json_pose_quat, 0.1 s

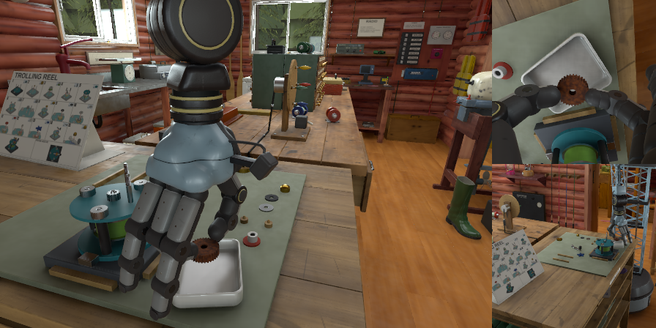R 683 62 975, 0 0 -100, 37 93 0, 29, tips 0 -28 160, 30 98 176, 0 24 161, -30 95 176. Camera 551 377 1223, 21 -91 -35, -97 -23 1
{"arm": {"position": [0.683, 0.062, 0.975], "rotation": [0.001, 0.191, 0.982, 0.000], "gripper": 0.029, "thumb": [0.000, -0.028, 0.160], "index": [0.030, 0.098, 0.176], "middle": [0.000, 0.024, 0.161], "ring": [-0.030, 0.095, 0.176]}}

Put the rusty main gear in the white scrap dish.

{"arm": {"position": [0.682, 0.060, 0.967], "rotation": [0.001, 0.187, 0.982, 0.000], "gripper": 0.014, "thumb": [0.000, -0.015, 0.152], "index": [0.030, 0.096, 0.177], "middle": [0.000, 0.004, 0.151], "ring": [-0.030, 0.093, 0.177]}}
